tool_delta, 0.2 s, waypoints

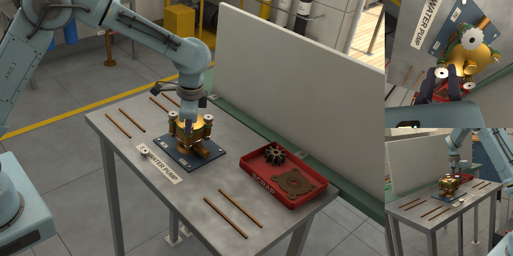R 16 600 818, 0 100 0, 5 0 100, 25. Base. Camera 717, 3 60 80, 100 -4 0

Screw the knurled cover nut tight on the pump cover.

R494498501500500559490 B500500500
